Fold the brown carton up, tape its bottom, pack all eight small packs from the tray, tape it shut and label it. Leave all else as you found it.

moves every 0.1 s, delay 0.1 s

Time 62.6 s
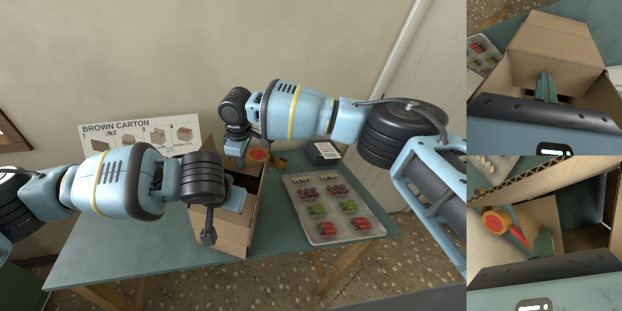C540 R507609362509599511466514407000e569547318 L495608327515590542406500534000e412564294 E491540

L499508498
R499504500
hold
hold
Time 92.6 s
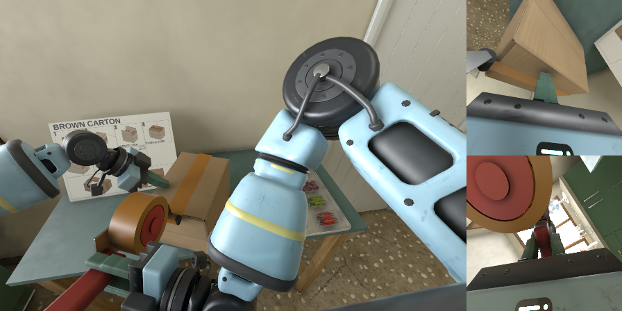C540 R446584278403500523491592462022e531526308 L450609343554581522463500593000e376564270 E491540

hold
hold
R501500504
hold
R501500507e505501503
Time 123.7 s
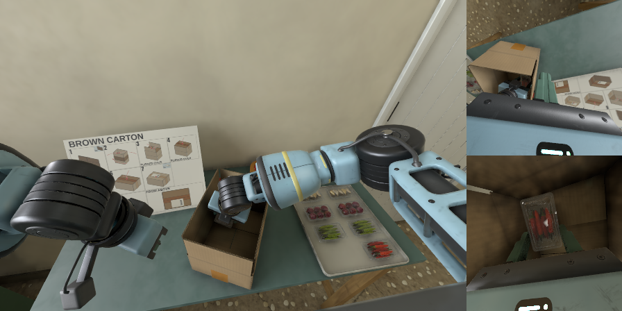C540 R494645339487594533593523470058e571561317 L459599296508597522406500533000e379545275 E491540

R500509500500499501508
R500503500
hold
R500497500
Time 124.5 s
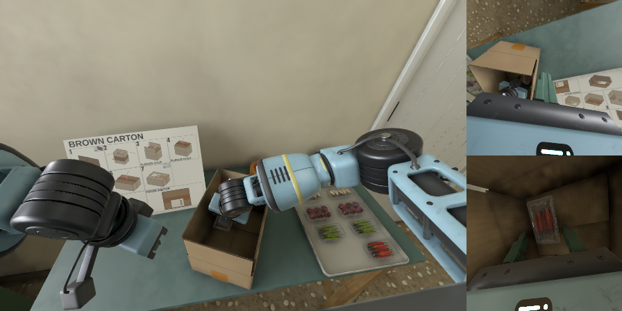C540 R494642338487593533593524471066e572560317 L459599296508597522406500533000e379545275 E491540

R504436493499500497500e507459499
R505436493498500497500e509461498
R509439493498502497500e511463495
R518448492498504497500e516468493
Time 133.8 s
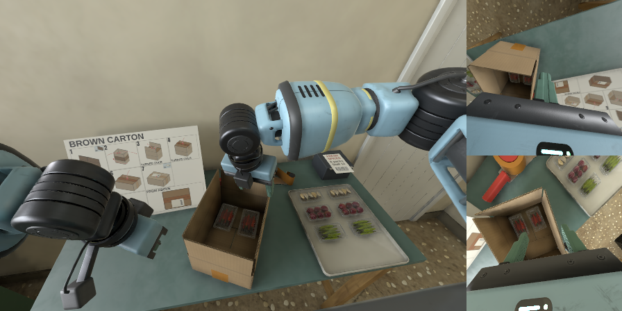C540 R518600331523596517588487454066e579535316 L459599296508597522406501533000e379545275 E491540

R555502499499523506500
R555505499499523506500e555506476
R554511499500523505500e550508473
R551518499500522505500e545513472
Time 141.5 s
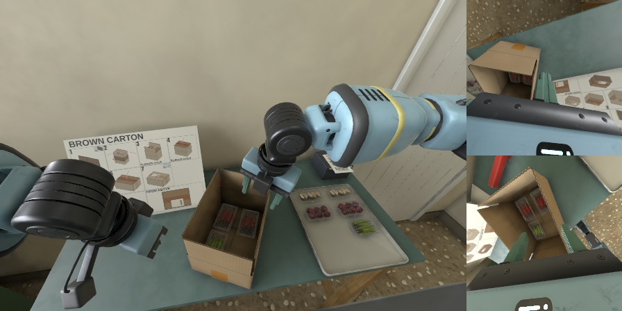C540 R520600325490599511584515447066e602539308 L459599297508597522406501533000e378545275 E491540

R565501507498518497500
R564502507498518498503
R563508506497517498500
R561514506497516498500e530508466
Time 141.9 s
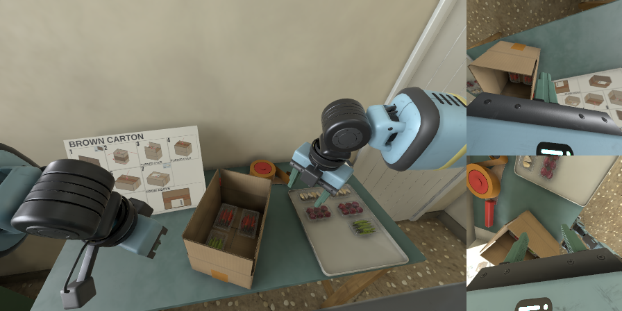C540 R548600328496599510567510426066e622541293 L459599297508597522406501533000e378545275 E491540

R559521507498515498500e525509468
R557526507498515498500e521511470
R556531505498515497500
R556533506498515497500
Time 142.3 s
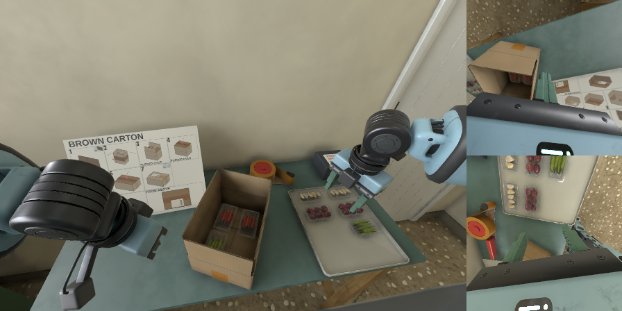C540 R575609330500600507548506412069e634546278 L459599296508597522406501533000e379545275 E491540

R555534506498515498500
R555533506499515498500
R555533505499515498500
R552531504498514498500
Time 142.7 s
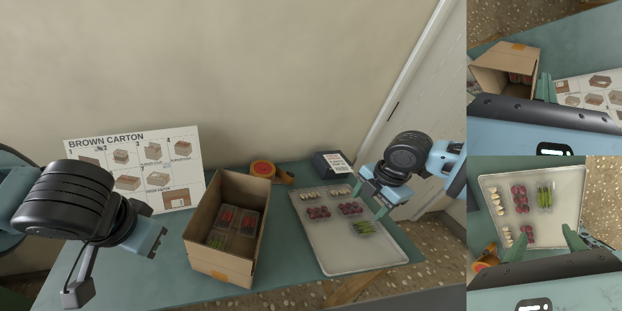C540 R599624333505600503527502404069e639551269 L459599296508597522406501533000e378545275 E491540

R532519503499508499500
R510506502
hold
hold
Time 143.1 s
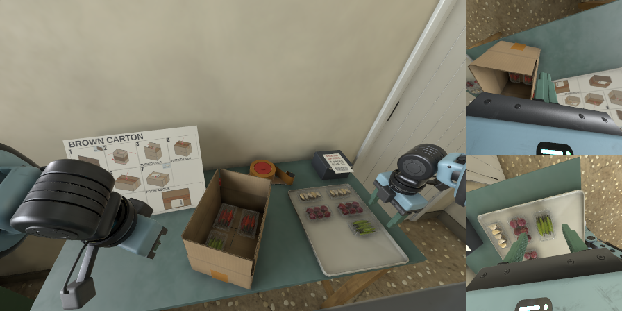C540 R613632334506600500514500401069e640552267 L459599296508597522406500533000e378545275 E491540

hold
hold
R498517500
R497533500500501499500e494504513
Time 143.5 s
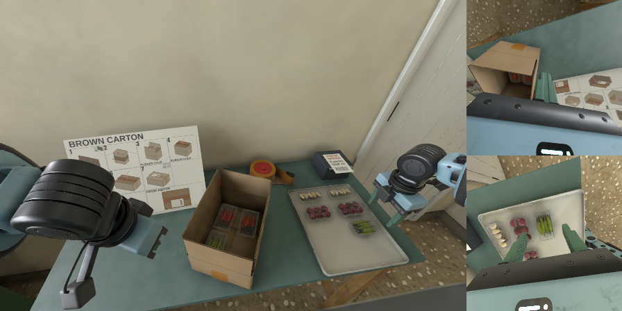C540 R613632334506600501514500401069e640552267 L459599296508597522406500533000e378545275 E491540

R498537501
R499532502501500500500
R499528499
R500521499500500500486
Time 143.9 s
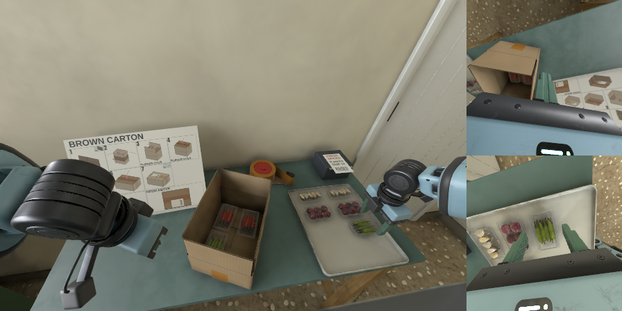C540 R612647334507600501513500401069e637555272 L459599296508597522406500533000e379545275 E491540

R500512500
hold
hold
R500500500
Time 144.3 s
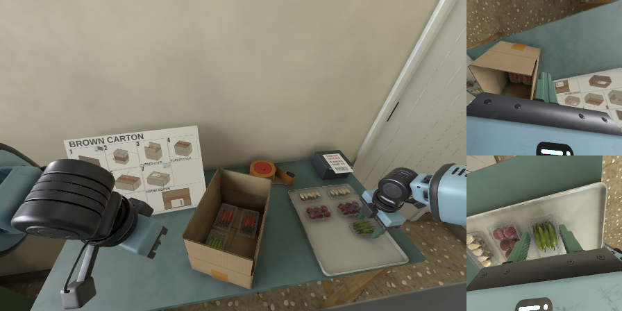C540 R612652334507600501513500401058e636557275 L459599297508597522406500533000e379545275 E491540

R500489500
R500475500
R499457500
R495446499500499500500
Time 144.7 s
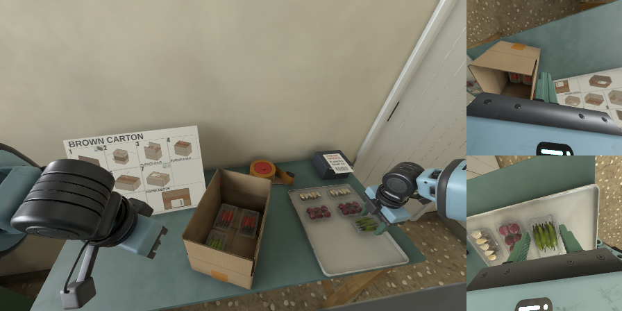C540 R612645334507600501513500401058e637555272 L459599296508597522406500533000e378545275 E491540

R485446497500495499500
R472453496499492499500
R459459495498489499500e495489511
R450463493497486499500e491488519
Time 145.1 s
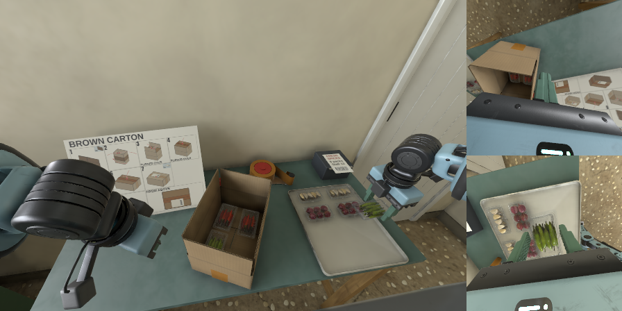C540 R603623333508600501522499402058e640551268 L459599297508597522406500533000e378545275 E491540

R447465492497484498500e487488525
R446467492497484498500e484488529
R446469493498485498500e479487532
R445474493498485499500e475486534
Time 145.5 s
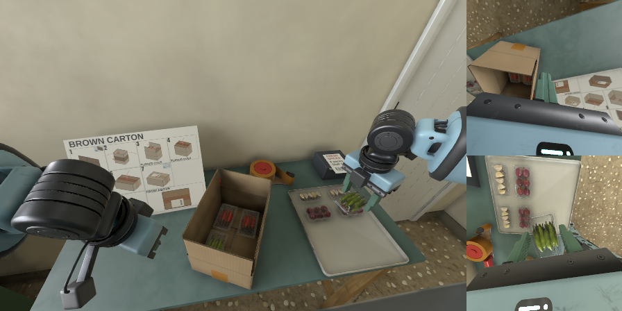C540 R583609330510599500542496409058e634546278 L459599297508597522406500533000e379545275 E491540

R443480492498483499500e470486536
R442488491497483498500e463490539
R439493492497483498500e459489538
R438498492497482499500e452491537
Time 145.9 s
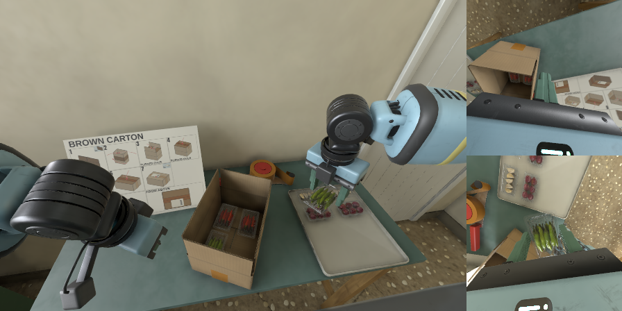C540 R555600326514599500565491425058e621540294 L459599297508597523406500533000e378545275 E491540

R438501492497482499500e448495535
R438501492498482498500e444496531
R438502491498482498500e441498526
R438501491498482499500e439498521
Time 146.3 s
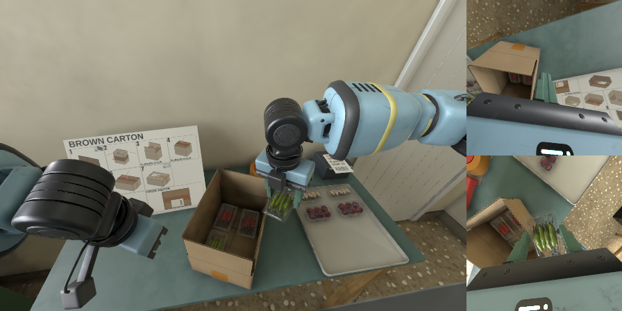C540 R528600323517599500583486446058e598537310 L459599297508597522406500533000e378545275 E491540

R438502491498482499500e438501516
R442501492498483499500e441502511
R464500495499490499500e464500504
hold
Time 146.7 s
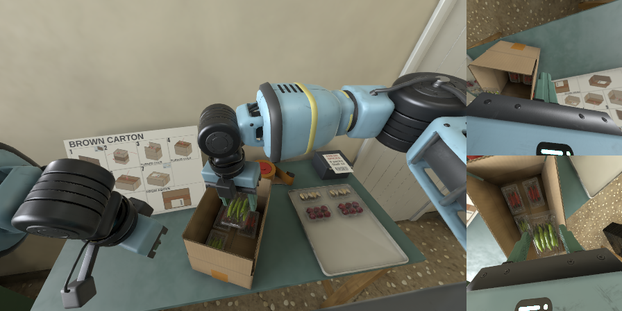C540 R505600319519598501593483467058e571537317 L459599297508597523406500533000e379545275 E491540

R501499501500500501500
hold
hold
R501525498500500499500
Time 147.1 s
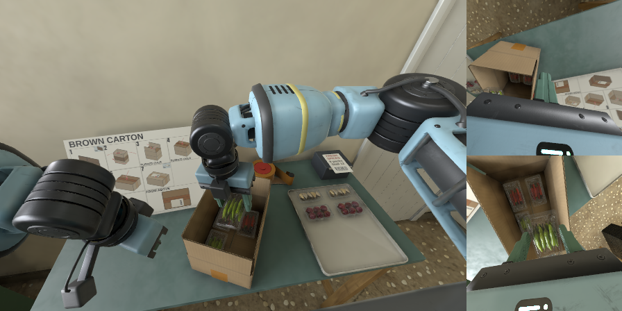C540 R502601319519598501594482470058e568537317 L459599297508597522406500533000e378545275 E491540

R503550496500500498500
R505560495499500498500e494531503
R504558495499500498500e493529502
R504556494500500498500e492530500
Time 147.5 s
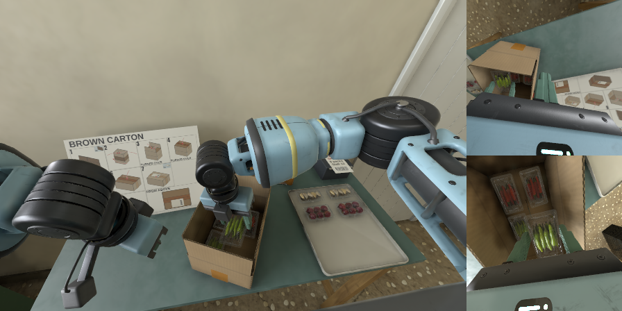C540 R503621317522598500593479470058e566546318 L459599297508597522406500533000e378545275 E491540

R504552495500500498500e493530499
R503545496e493526498
R503540496499500499500e493523497
R502528498500500499500
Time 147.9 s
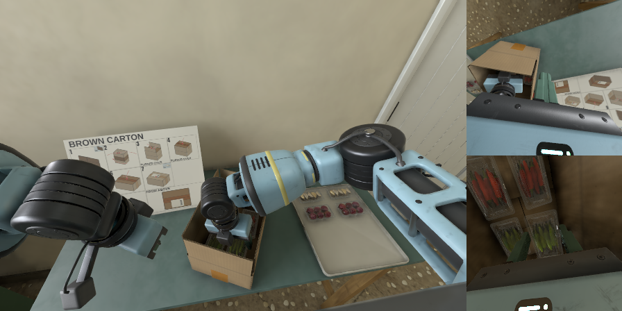C540 R505643314524597499592477470058e563559318 L459599296508597522406500533000e379545275 E491540

R501519498500500499508
R500510498
hold
hold
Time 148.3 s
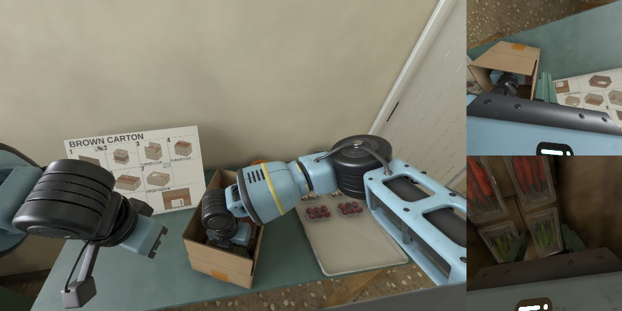C540 R505650314526597499592475470066e561565317 L459599297508597522406500533000e379545275 E491540

R500497500
R499484502501500501500
R498469503
R497455504500500502500
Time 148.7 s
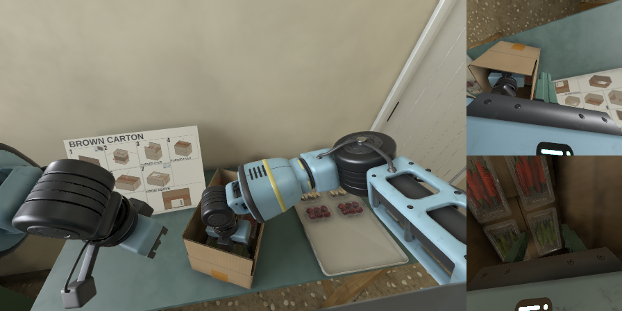C540 R505645315525597500592477470066e562563317 L459599297508597522406500533000e379545275 E491540

R497447504500500502500
R497442506501500502500e508465502
R496440506500500502500e506464500
R497440506500500502500e507466498
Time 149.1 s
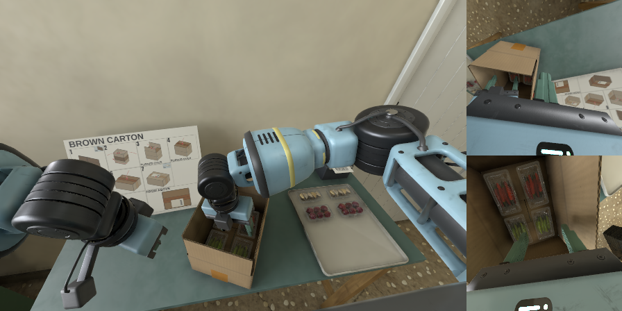C540 R503622317521598501593480470066e566550318 L459599297508597522406501533000e378545275 E491540

R501445507501502502500
R517462511503509501500
R535479516504516500500
R547491520505520499500
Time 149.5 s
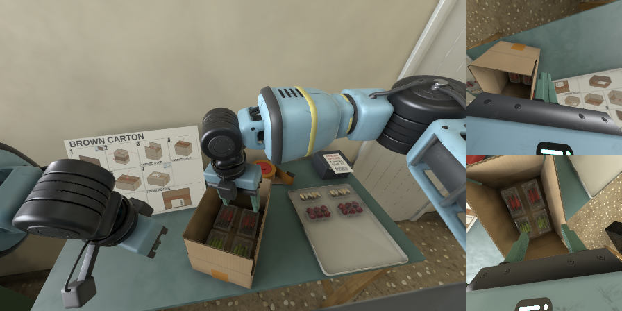C540 R508602321519598502590483461066e572538317 L459599297508597522406501533000e379545275 E491540

R551497521506522499500e543495490
R552501521506523499500e542496487
R552504521506523499503
R550510520505522499500
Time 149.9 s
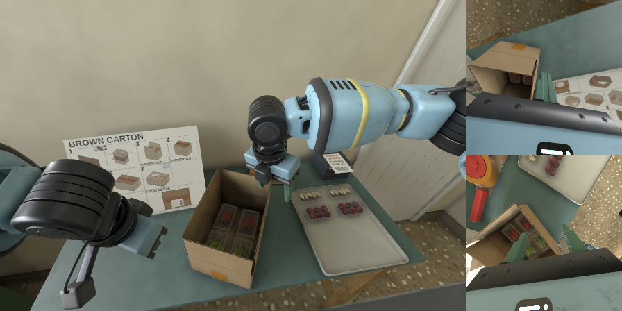C540 R527600329521598504575486435066e591536312 L459599296508597522406501533000e378545275 E491540

R548519519505521499500
R545526518505520498500
R543532517505519498500e522513489
R542538517505519499500e520515489
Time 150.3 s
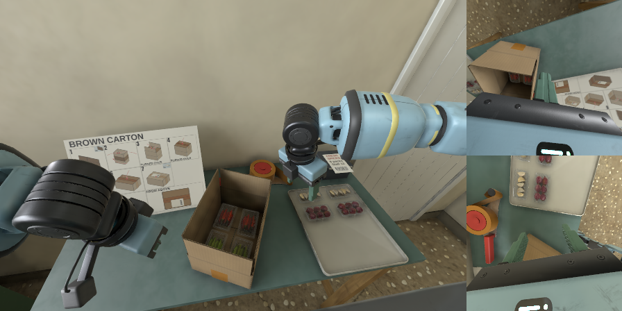C540 R550610339525597504546492412069e605541306 L459599297508597522406501533000e378545275 E491540

R542541517505519499500e517518490
R542542517505518499500e515519490
R539540515505517499500e511517492
R525524509503511499500
